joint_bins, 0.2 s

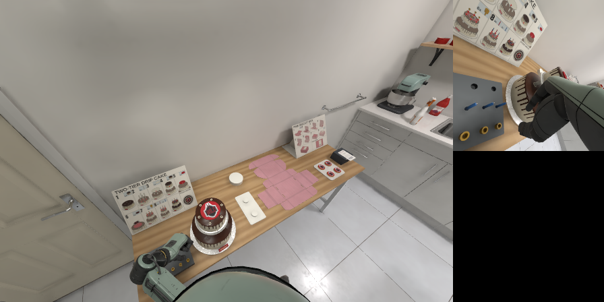R joints -72 -4 100 -44 -97 60, 325 275 917, 5 -33 -94, 100 0 5, 16, tips 19 31 149, 20 79 150, 8 52 89, -13 48 79. Torso joints 829. Base. Head 13 42. Camera 112 19 1816, 72 17 -67, 22 -97 0

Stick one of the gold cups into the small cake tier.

127 133 101 135 134 148 31 128 132 128 129 127 128 128 128 128 128 128 128 128 128 128 128 128 128
